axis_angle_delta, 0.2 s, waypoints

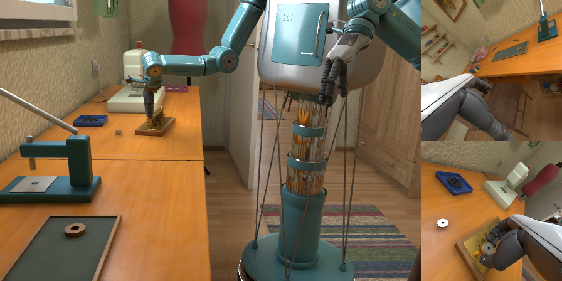R 394 -461 85, 0 0 -100, -53 -84 0, 32, tips 14 23 124, 24 69 125, 6 70 125. L 406 319 269, 0 0 -100, -98 -19 0, 96, tips 15 12 123, 21 -106 124, 4 -106 125. Base. Camera 1171 758 413, -64 -71 -29, -75 66 2

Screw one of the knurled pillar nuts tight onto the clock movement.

right position: 0.1 0.0 -0.1; rotation: 0.01 0.00 1.00 28.4; gripper: 3.2; thumb: 0.1 0.0 0.0; index: 0.0 0.1 0.0; middle: 0.0 0.1 0.0
left position: 0.0 0.0 0.0
base: 0.0 0.0 0.0
